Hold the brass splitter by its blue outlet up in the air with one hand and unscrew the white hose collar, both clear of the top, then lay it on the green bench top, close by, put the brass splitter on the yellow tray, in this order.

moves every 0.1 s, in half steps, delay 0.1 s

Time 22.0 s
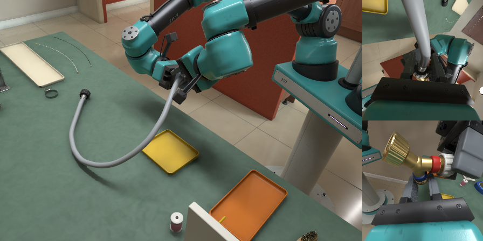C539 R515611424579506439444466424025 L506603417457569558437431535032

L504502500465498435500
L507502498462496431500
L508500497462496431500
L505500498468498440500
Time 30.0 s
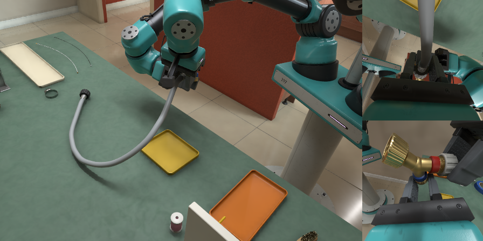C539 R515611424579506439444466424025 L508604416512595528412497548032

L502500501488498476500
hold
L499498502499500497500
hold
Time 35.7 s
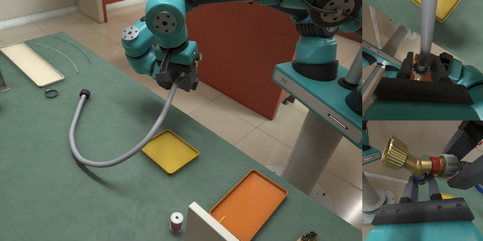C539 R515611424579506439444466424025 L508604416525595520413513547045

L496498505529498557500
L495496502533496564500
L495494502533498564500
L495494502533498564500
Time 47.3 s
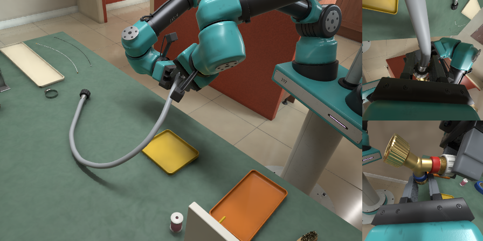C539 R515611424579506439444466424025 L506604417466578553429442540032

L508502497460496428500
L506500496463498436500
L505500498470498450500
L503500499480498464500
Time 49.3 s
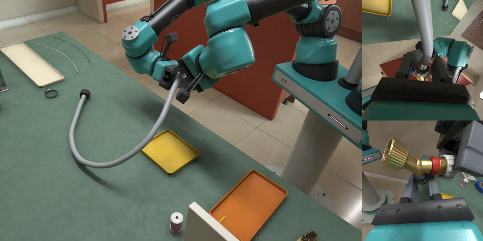C539 R515611424579506439444466424025 L506603417448564557442425531044

L497494501528502554500
L497494501529502557500
L496492499530502561500
L497490497531504564500
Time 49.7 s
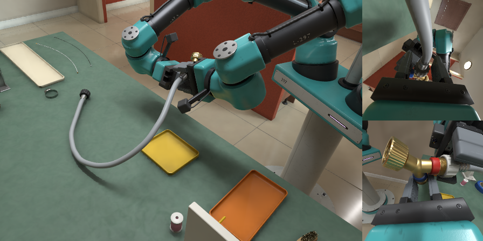C539 R515611424579506439444466424025 L505602418431526567478404514044

L498490499538504573500
L501490498542504583500
L502494494538502577500
L504496495533502563460
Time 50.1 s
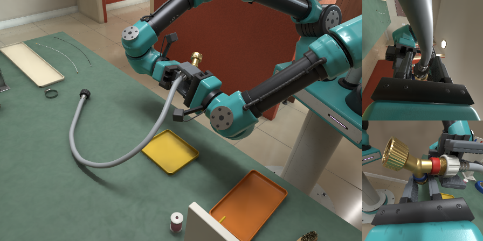C539 R515611424579506439444466424025 L505599418433471569530405489044

L503498497521502539460
L503500499509500516460
L503500499502500505465
hold
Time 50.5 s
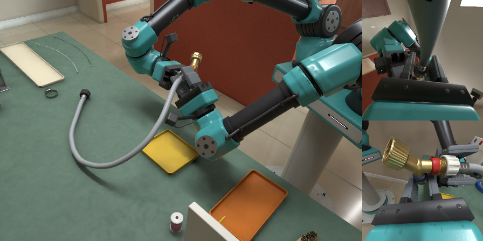C539 R515611424579506439444466424025 L505599417447442562557422476033

L500502500495500490500
L497504501488500471500
L497506501476500452500
L497508501468500434500
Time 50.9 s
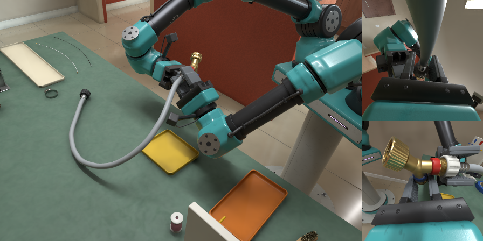C539 R516611424579506439444466424025 L505599417442450565549416479033

L499510502464500423500
L501512503461500420500
L504510501464500428500
L504508500469500436500
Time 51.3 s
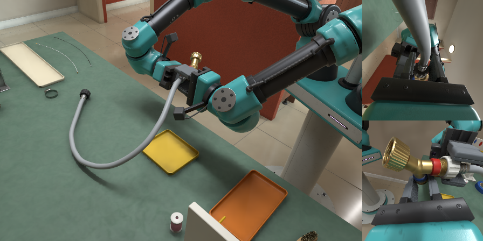C539 R516611424579506439444466424025 L504601417430504571499400504032

L503506499471498441500
L502506501471498443500
L504504501472500446500
L504506501472500446500
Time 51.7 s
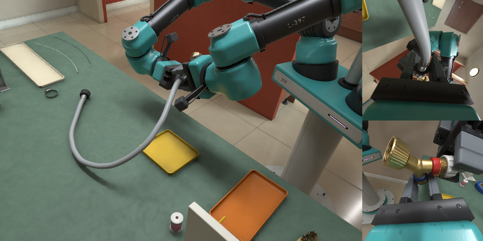C539 R516611424579506439444466424025 L505603417439544566460411523032

L504506500469498443500
L504506500467498437500
L505504498465498435500
L505504498462498431500
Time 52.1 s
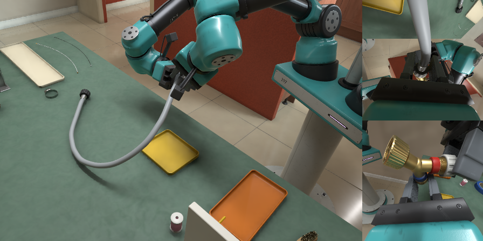C539 R515611424579506439444466424025 L506604416470582550425448541032

L508502497462498433500
L507502498467498442500
L505500498473498455500
L503500499483498472500
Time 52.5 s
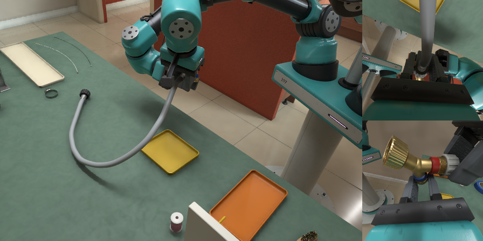C539 R515611424579506439444466425025 L508604415514595526412500547032

L502500501491498486500
L500500500496500494500
hold
hold
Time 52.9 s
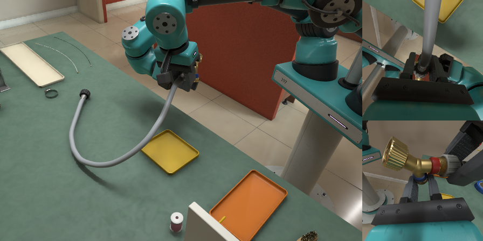C539 R515611424579506439444466424025 L508604415527594519413516546032

L497500501508500514512
L497500503516500530500
L497498503523498546500
L495496502529498559500
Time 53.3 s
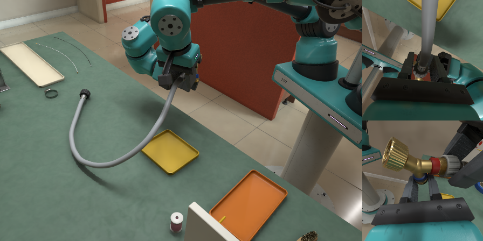C539 R515611424579506439444466424025 L508605415517596524412504547042

L496494500532498566500
L495494502536500572500
L495494502534500571500
L496494500531500564500
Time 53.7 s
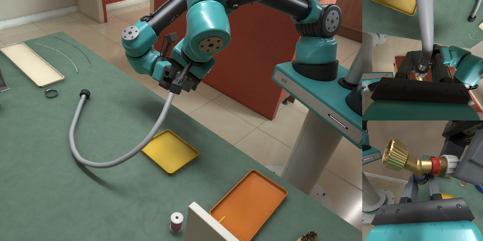C539 R515611424579506439444466424025 L506604416473585545422453541044

L496494500527500556500
L496494500528502554500
L496494500529502552500
L496494499527502551500
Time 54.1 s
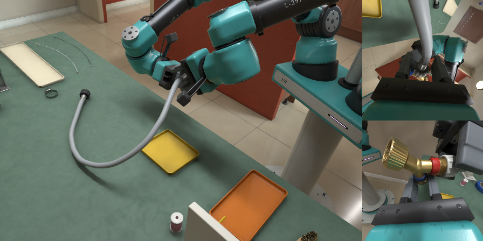C539 R515611424579506439444466424025 L505603417442554561452417528044

L498492499526502553500
L497492501532504562500
L496492499535504570500
L498492495534502567500
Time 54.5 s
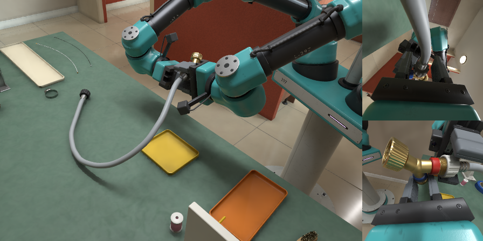C539 R515611424579506439444466424025 L505601417430520568484402513044

L501492496527502556500
L501496496520502538460
L501500498510500517460
L500502500504500506460
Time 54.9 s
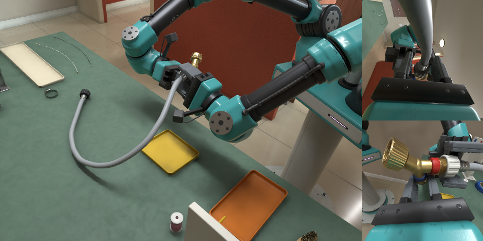C539 R515611424579506439444466424025 L505599417433472569529405490040

hold
L500500500
hold
L500502500495500491500
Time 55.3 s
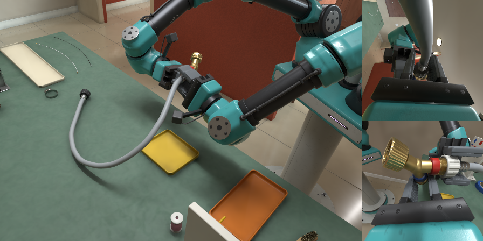C539 R515611424579506439444466424025 L505600417433469568532406489032

L500504500488500476500
L499506502479500455500
L500508504469502436500
L503508503466500429500
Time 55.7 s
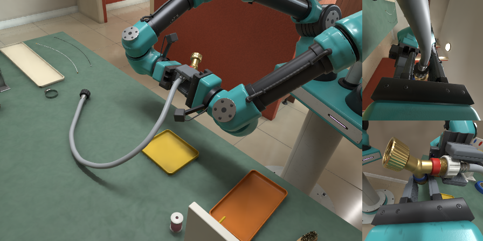C539 R516611424579506439444466424025 L504601417429495570508400500032

L502508501468500434500
L503508499471500441500
L504506500473498444500
L504504501472498446500
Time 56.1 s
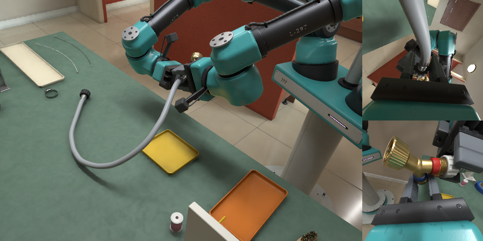C539 R516611424579506439444466424025 L505603417438543566462410523032

L504504501472500446500
L504506501471500441500
L504506500469498436500
L504504500464496432500
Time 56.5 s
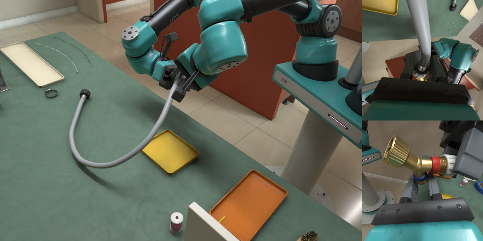C539 R515611424579506439444466424025 L506604416465578552429441539032

L507504498462496431500
L507502498462498433500
L507502498468498440500
L505500498474498451500
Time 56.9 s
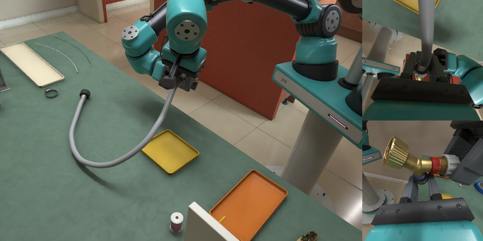C539 R515611424579506439444465425025 L507604415503595531413487547032

L504500500483498467500
L502500501490500483500
hold
L499500502499500497500
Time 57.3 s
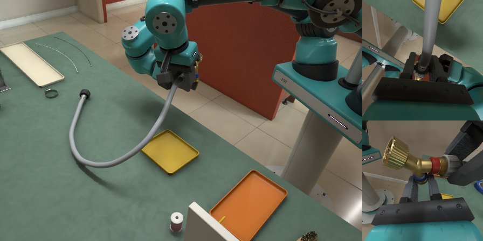C539 R515611424579506439444466424025 L508604415527595518413517546032

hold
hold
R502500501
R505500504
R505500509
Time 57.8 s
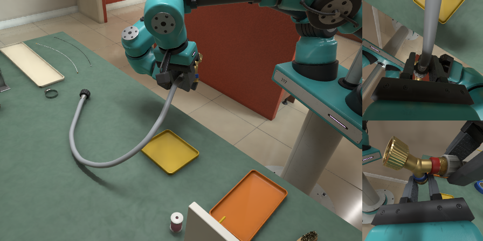C539 R515611424579506439444466424025 L508604415528594518413517546032

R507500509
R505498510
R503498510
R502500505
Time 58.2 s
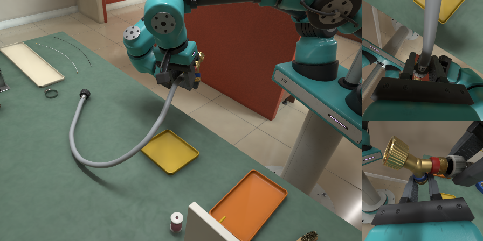C539 R517611426579506439444466424025 L508604415528594518413517546032

hold
hold
R493498523502500501500 L497500497499500502500
R487498544502500505500 L492502493499498504500
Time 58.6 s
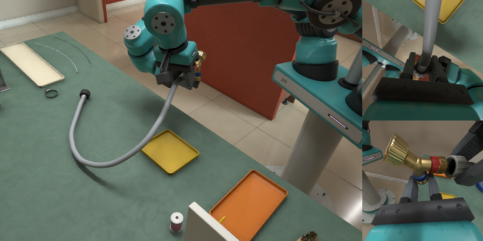C539 R517611427579506439444466424025 L508604415528594518413517546032

R479500552507498516500 L483508489495498507500
R474502545511496526500 L472516483493498512500
R467502541513498533500 L459526484492496516500
R464500537513498533500 L448532484488494519500
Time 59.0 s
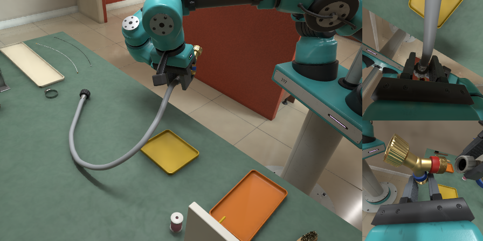C539 R512611437578518441449464422025 L504606413522596516411514544032

R460500536513498533500 L445538487487492523500
R457500533513498533500 L445542487487492523500
R455500532513496533500 L446544490487494523500
R454502529513496533500 L447544492487494523500
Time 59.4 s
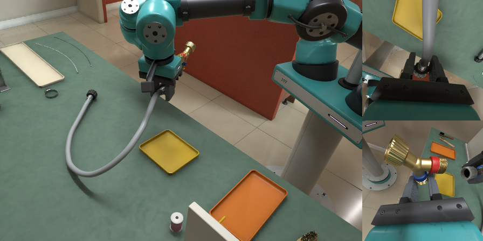C539 R505611444572539444458460418025 L495613410509599509408505539032

R454500529513498533500 L449544493486494525500
R450500528515498534500 L449546493487494523500
R451500526515498534500 L451546494487494523500
R450500523513498533500 L453548494487494523500
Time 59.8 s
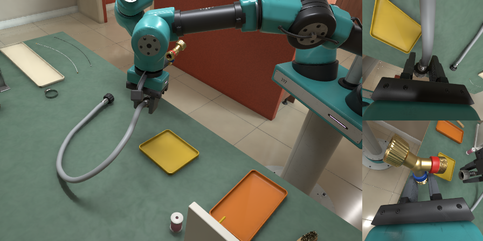C539 R493612451559564451472459413025 L482624408491600498407492535032

R450498523513498533500 L455548495489494523500
R448498523513498533500 L457554496489492523500
R448498523513498533500 L461554495487494521500
R451498521514498531500 L467556498489496517500
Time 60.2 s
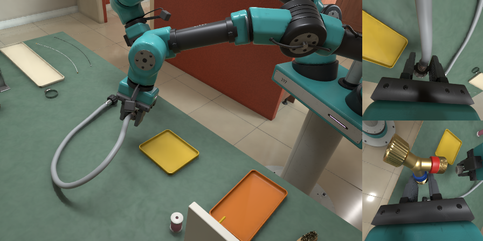C539 R482612456541581459483462409025 L472635407475596488407480531032

R459498516511498526500 L475552499
R472498511506498517500 L485544500
R484498507503500510500 L494532500
L498522499
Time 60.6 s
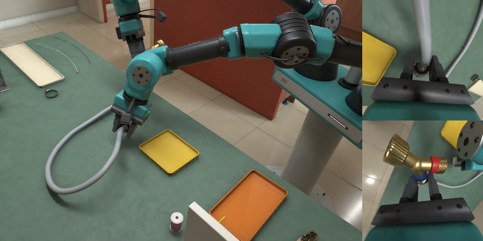C539 R473611460525591466492467406025 L466646406468593483408474530032

L498512499
hold
hold
hold
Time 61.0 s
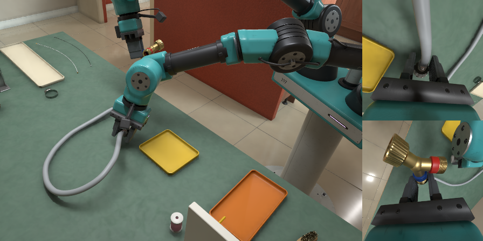C539 R472611460523591466492467406025 L466649406468593483408474530032

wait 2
L500504500
L500508500
L500512500
L500512500
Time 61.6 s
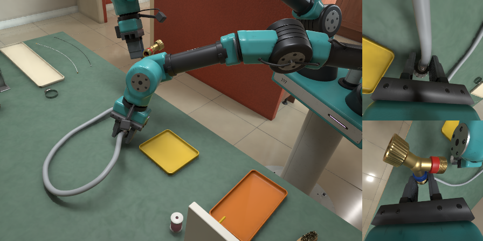C539 R472611460523591466492467406025 L466650406468593483408474530032

L500512500
L500512500
L500500500
hold
hold
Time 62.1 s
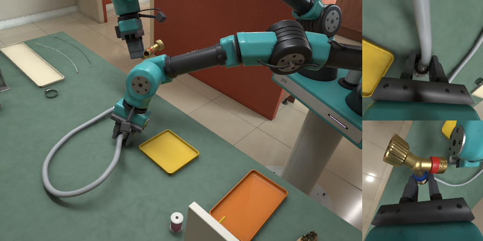C539 R472611460523591466492467406025 L466652406468593483408474530032

hold
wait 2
L500500500500500500530
hold
hold
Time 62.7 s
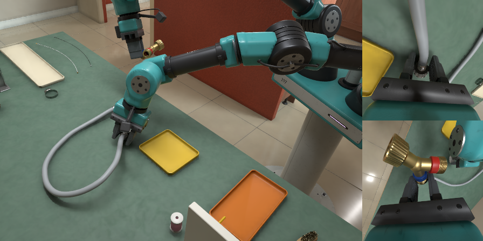C539 R472611460523591466492467406025 L466652406468593483408474530038

hold
hold
hold
hold
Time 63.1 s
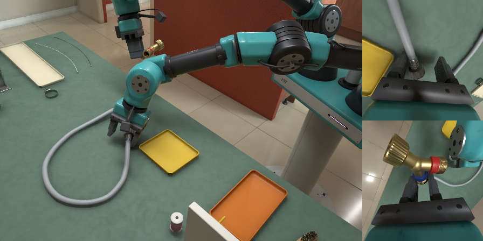C539 R472611460523591466492467406025 L466651406468593483408474530062

hold
L504488501500500500523
L506470500
L512444498
L518432492
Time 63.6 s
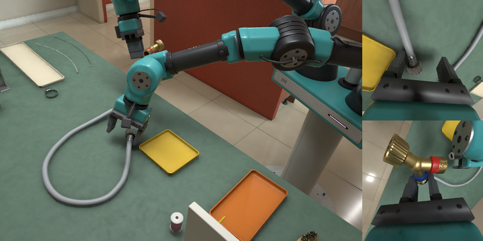C539 R472611460523591466492467406025 L467647406468593483408474530077

L528424477
L539426462
L545432447
R501500496 L546444438500500500500
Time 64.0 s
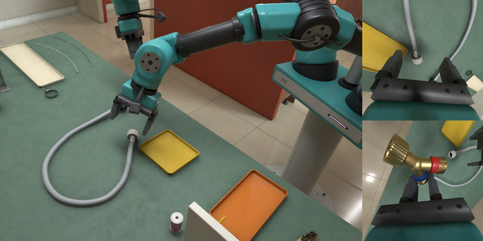C539 R472611460523591466492467406025 L474631400468593483408474530085

R506510479503500508500 L549450431
R511522457507498516500 L549454431
R516530431510496523500 L549458429
R521540414512496529500 L551460425
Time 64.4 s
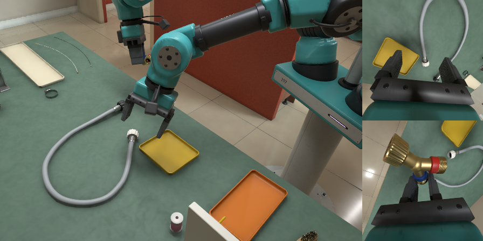C539 R474615454516594469495470405025 L485620385468593483408474531085

R523544408514496531500 L548464427
R524544406513496533500 L549464425
R523542408513496533500 L549466425
R525544409513496533500 L549466425
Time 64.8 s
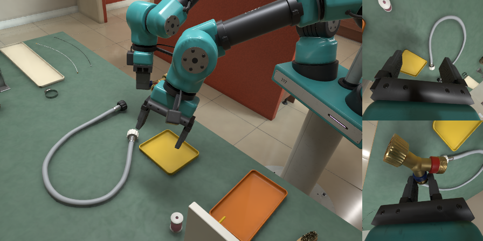C539 R479624434494598479504480402025 L496612369468593483408474531085

R523548408513496533500 L550466423
R523548408514498531500 L548468427
R525550409509498521500 L542474437
R524552411504498512500 L533480449
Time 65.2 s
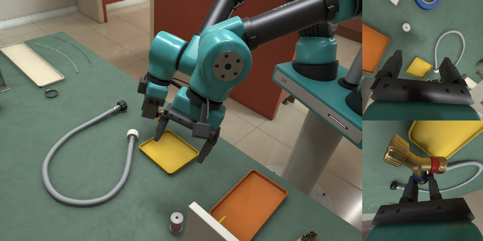C539 R484635414472595489509491401025 L507605353468593483408474530085

R520546426 L522486466
R517538440501500503500 L514492475
R510526463 L506494490
R508518475
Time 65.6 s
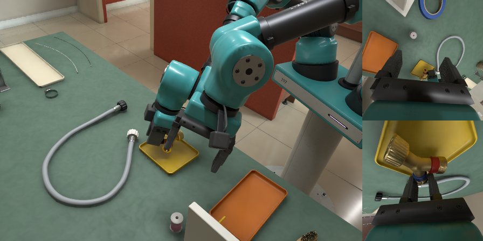C539 R488644399468594490510493401025 L511602346468593483408474530085

R504508489
R501504496
hold
hold
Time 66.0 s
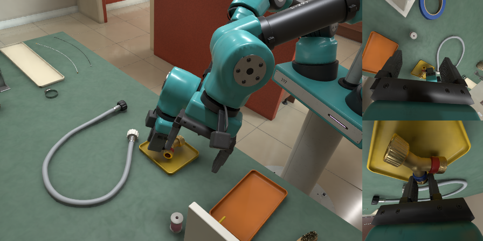C539 R489646397468594490510493401025 L511602346468593483408474530085

hold
R500504500
R500508500
R500510500
R502510501
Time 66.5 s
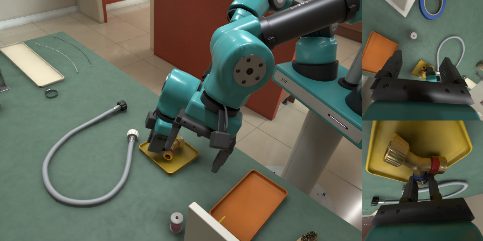C539 R489648397468594490510493401025 L511602346468593483408474530085

R502512501
R500510500
R500498500
hold
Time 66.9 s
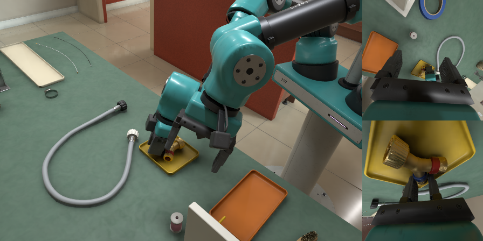C539 R489649397469594490510493401025 L511602346468593483408474530085

hold
hold
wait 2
R500500500500500500515
hold
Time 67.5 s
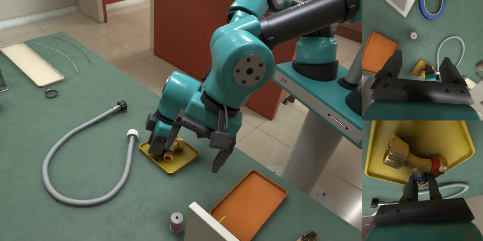C539 R489649397468594490510493401025 L511602346468593483408474530085

R500500500
hold
hold
hold
R504486501
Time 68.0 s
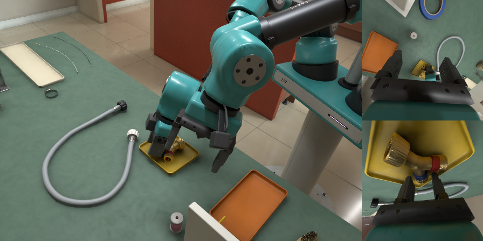C539 R489649397468594490510493401040 L511602346468593483408474530085

R509470504
R517452507
R524438510
R532424512
